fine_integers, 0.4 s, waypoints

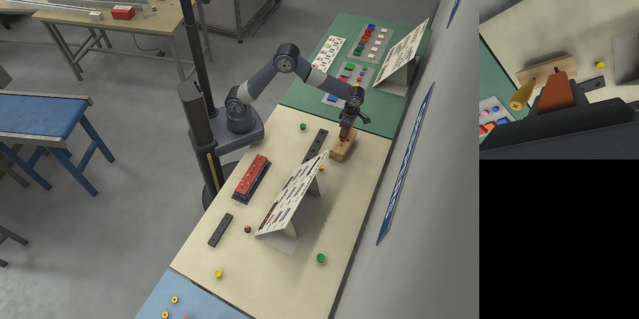R 470 -350 184, 0 0 -100, -84 -54 0, 42. Base. Camera -300 -1101 1356, 17 57 -81, 92 -39 -9
47049,-35044,18446,-27539,15113,-3,4186,0,0,0

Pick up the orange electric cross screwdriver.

46241,-34859,24529,-27563,15126,18,3190,1,7,4
